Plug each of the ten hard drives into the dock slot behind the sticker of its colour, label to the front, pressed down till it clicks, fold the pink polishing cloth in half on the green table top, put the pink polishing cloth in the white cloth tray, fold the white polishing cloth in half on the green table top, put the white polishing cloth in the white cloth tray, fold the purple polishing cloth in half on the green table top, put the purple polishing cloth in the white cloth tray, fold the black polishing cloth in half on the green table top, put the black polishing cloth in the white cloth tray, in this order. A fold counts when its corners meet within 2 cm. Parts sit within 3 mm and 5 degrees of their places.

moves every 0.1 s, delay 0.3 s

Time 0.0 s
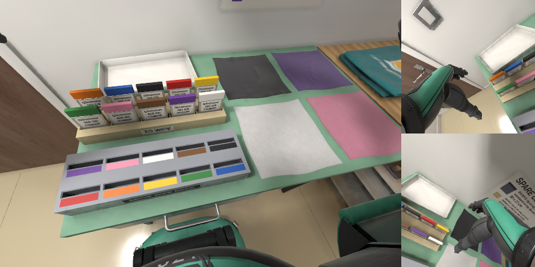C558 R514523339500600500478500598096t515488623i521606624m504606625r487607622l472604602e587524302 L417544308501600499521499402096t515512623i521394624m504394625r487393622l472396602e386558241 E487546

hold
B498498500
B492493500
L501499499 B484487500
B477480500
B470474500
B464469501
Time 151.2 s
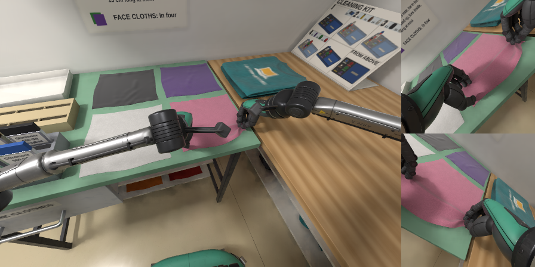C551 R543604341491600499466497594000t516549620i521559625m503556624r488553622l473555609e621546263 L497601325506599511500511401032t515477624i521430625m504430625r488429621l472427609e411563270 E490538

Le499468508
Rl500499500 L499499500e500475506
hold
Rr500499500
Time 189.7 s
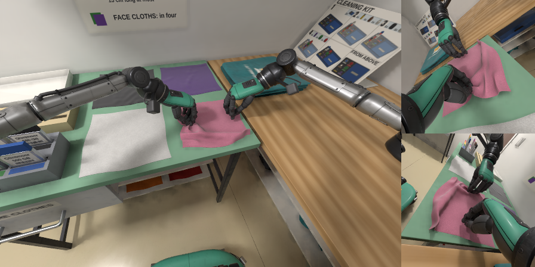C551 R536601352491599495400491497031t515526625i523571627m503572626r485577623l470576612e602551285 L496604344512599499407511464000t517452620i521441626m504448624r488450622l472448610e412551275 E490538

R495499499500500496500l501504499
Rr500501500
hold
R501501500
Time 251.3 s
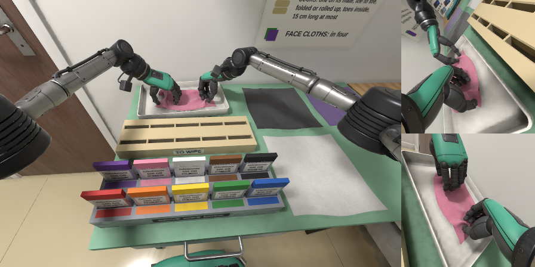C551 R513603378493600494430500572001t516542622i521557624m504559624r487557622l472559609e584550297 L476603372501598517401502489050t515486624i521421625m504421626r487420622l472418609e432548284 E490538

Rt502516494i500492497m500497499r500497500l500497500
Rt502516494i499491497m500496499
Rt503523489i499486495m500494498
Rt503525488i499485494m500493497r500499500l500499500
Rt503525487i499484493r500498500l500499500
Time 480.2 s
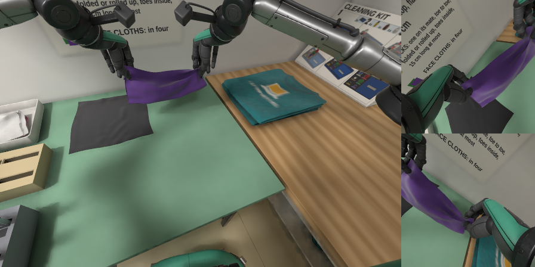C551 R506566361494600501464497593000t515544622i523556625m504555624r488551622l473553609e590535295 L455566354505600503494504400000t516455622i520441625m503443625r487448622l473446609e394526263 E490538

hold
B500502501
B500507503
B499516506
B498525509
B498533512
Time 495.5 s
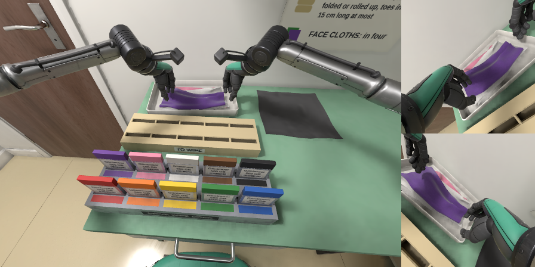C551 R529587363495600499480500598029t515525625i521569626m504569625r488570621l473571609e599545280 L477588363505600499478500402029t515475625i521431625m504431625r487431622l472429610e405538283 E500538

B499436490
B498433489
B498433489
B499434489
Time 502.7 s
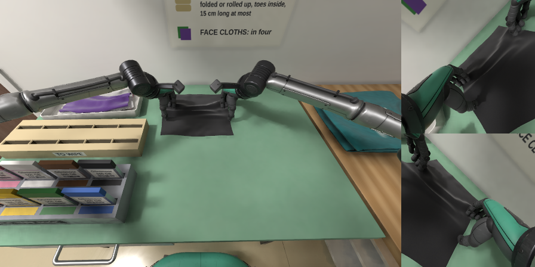C551 R528604360496600500481500598060t516506624i521581625m504582625r487582622l472584610e598552279 L475604360503600500477500403058t516491624i521420625m504418625r487419622l472417610e403544281 E500538

Rt499499500m500510501l500503499
Rt500505501i500498500m500501501r500496500l500498500 Lt499502500i500501500r500501500l500501500
Rt501511501i500494500m500497500r500493500l500493500 Lt500493500i500504500m500501500r500505500l500505500
Rt501517501i500492500m500495500 Lt500487500i500506500m500503500
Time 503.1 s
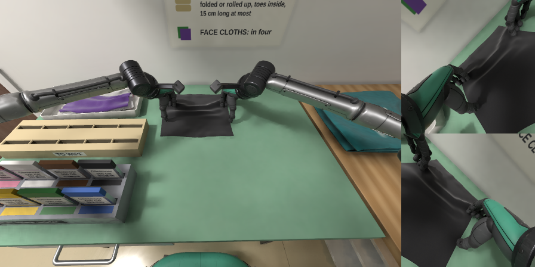C551 R528604360496600500481499598072t515500624i521586626m504588625r487587622l473588609e598552279 L475604360503600500477500403067t515495624i521415625m505412625r487415622l472412610e403544281 E500538

Rt501515500i500494500m500495500 Lt500483500i500506500m500504500
Rt501511500m500495500r500498500l499499499 Lt500487500m500505500r500502500l500502500
Ri500497500m500494500r500495500l500496500 Lt500492500i500503500r500503500l500503500
Ri500497500m500492500r500493500l500494500 Lt500495500m500505500r500504500l500504500
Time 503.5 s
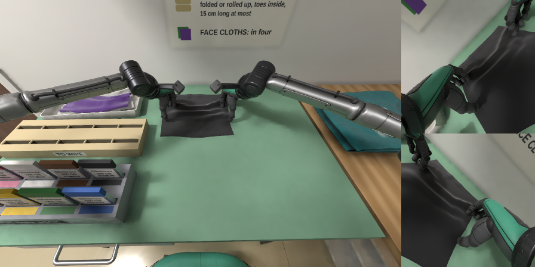C551 R528604360497600500481500598056t515511625i521579626m504586625r487580622l473582609e598552279 L475604360503600500477500403058t515489624i521421625m504412625r487419622l472417610e403544281 E500538

Rt500501500l500495500 Lt500497500r500504500l500504500
Rm500493500r500496500l500496500
Ri500499500r500497500l500497500 Lr500502500
Lt500498500
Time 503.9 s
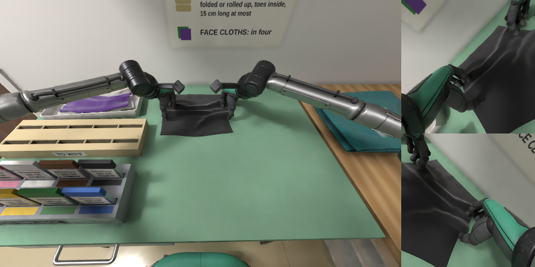C551 R528604360496600500481499598049t515515625i521576626m504582625r487574622l472576609e598552279 L475604360503600499477500403052t515487625i521424625m504416625r487423622l472422610e403544281 E500538

Ri500499500m500495500r500498500l500498500 Ll500501500
Li500499500
R500502500498501500500i500499500 L499502501499500500500t500498500
R500501499496500500500r500499500l500499500 L499501500498500500500
R501502497t500499500i500502500m500498500r500503500l500503500 L499501499498500500500t500500499i500498500r500498500l500498500
R503502496498500499500i500504500m500499500r500507500l500506500 L499501497i500497500r500495500l500495500
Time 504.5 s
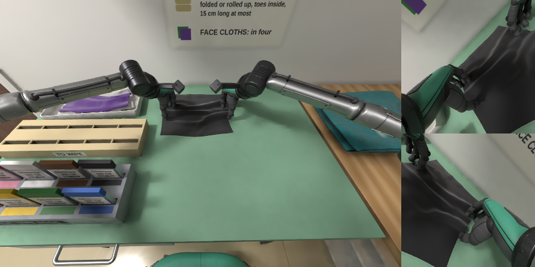C551 R528604360496600500481500598047t515515625i521574626m504580626r487570622l472572609e598552279 L475604360503600499477500403053t515487625i521423625m505416625r487425622l473424610e403544282 E500538

Rt500497500i500507500m500502500r500512500l501508500 Li500496500r500494500l500493500
R501502500t500499500i500503500m500499500r500507500l500507500 L499502500t500499500i500499500r500497500l500497500
R500502502l500504500 L500502502t500496500i500502500m499501500r500503500l500503499
R500502503t500503500i500497500m500497500r500497500l500499500 L500502503t500492500i500505500m499502500
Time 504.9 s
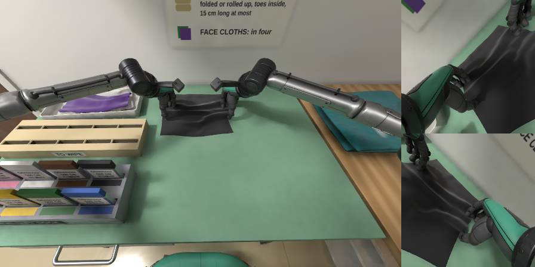C551 R528604359497600497481502598050t515514625i521578626m504581626r487577622l473578609e598552279 L475604360503600498477498403054t515487624i521420625m505416625r487421622l472419610e403544281 E500538

R500502503t500504500i500499500m500499500r500494500l500495500 Lt500498500i500502500m499504500r500502500l500501500
R500502503t500510499i500496500m500499500l500495500 L500501503499499500500t500498500i500503500m500505500r500502500l500501500
R500502503498501500500t500504500m500496501l500498500 L500501503
R500501504t500508498i500494499m500498500r500496500l500496500 L500501503499500501500t500497500i500504500m500505500r500503500l500504500
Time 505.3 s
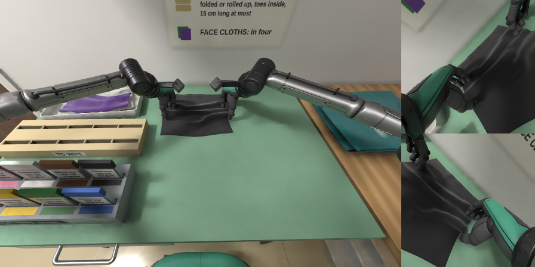C551 R528604360497600497481502598047t515516625i521578626m504578625r487577622l473579609e597552280 L475604360503600498477498403046t515482624i521423625m504419625r487423622l473421609e403544282 E500538

R500502503t501518496i500488498m500495499r500495500l500495500 L500501503m500504500
R500502503t502528491i500484496m500493498r500495500l500495500 L500501503499500500500t500497500i500503500m500504500r500504500l500504500
R500501503499500500500t502523493i500487497m500492499r500496500l500496500 L500501502t500497500i500502500m500504500
R499501503t501514495i499491498m500492499r500495500l500495500 L500501502t500497500i500503500m500504500r500504500l500503500
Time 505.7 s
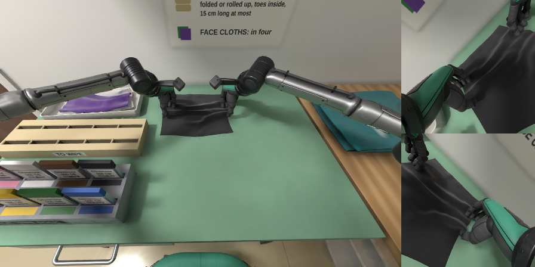C551 R528604362497600496481504598034t515524624i521572625m505574624r487573622l472575609e596552280 L475604361502600497477498403041t515481624i521426625m504422625r487425622l473424609e405544283 E500538

R499500503499500500500t500504500m500494500r500495500l500494500 L500501502499500501500t500497500m499504500
R499500503t500500501i500496500r500495500l500495500 L500501502m499504500
Rt500497502i500497500m500498501r500495500l500495500 Lm500504500l500501500
Rt499494503i500498500r500496500l500496500 L499501501t500494499i500503499m500501500r500504500l500504500
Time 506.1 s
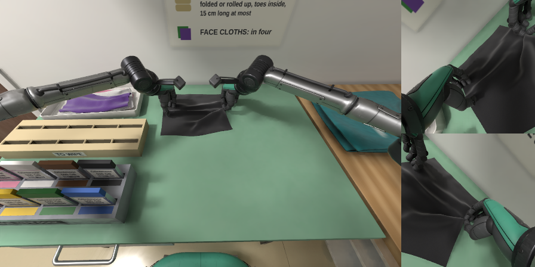C551 R528605363497600495481505598001t517547618i521560623m505565623r487566622l472568609e595552281 L476604362503600496477497403034t515477624i521430625m505426625r487430622l473427609e406544283 E500538

Rt499493503i500500501r500497500l500497500 Lt501486497i500508499m500503500
Rt499493503r500498500l500498500 Lt501484496i499509498m500504499l500504500
Rt500494502i500502501m500500501r500498500l500498500 Lt500490498r500502500l500503500
Rr500498500 Lt500499500i500501500m500503500r500503500l500504500
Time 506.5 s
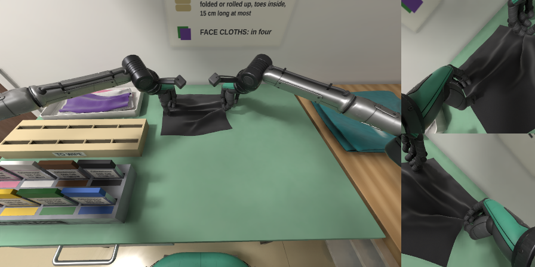C551 R528604363497600494481505598003t516542621i520558623m505562624r487561622l472562609e594552282 L476604363502600496477496403027t516473624i521433625m504429625r487433622l473430609e406544283 E500538

Rt500497501 Lt499504502r500503500
Rt499497501 Lt499506502i500498501r500503500l500502500
Ri500502501m499501501 Lt499505502l500502500
Lt500504501i500499501r500502500
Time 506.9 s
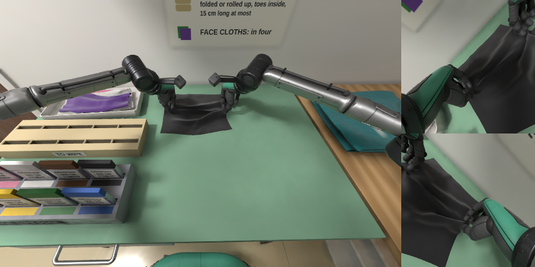C551 R528604363497600495481505598010t516536623i520560624m505562624r487558622l472560609e594552281 L475604363502600496477496403011t516462621i521440624m504432624r487436622l473435609e406544283 E500538

R500497500t500497501i501503501m500502501r500502500l500502500 L500497499t500504501i500498501m500500501r500499500l500499500
R500492500t500492501i501508501m500507501r500509500l500509500 L500492499t500508501i501493501m500497501r500493500l500493501
R500489496501500500500t500487500i500512500m500511500r500511500l500513500 L501488496501500499500t500512501i500489501m500494501r500491500l500489500
R499489490505500501500t500488500i500511500m500510500r500514500l501512500 L501488489504500498500t500511500i500489500m500494500r500491500l500490500
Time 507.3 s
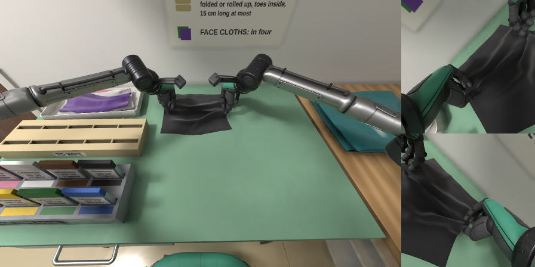C551 R527604363497600495481505598013t515533624i520561625m504562625r487558622l472560609e594552282 L475604363502600496477496403018t515468623i521438625m504432625r487439622l473437609e406544283 E500538

R497491480507500502500r500510500l500509500e518498489 L501491477507500497500t500507500r500492500l500492499
R495493470508500503500e522499485 L502493465508500497500e476499481
R495496469508500503500 L502497464507500498500l500498500e478499481
R497499476508500503500 L501500472507500498500
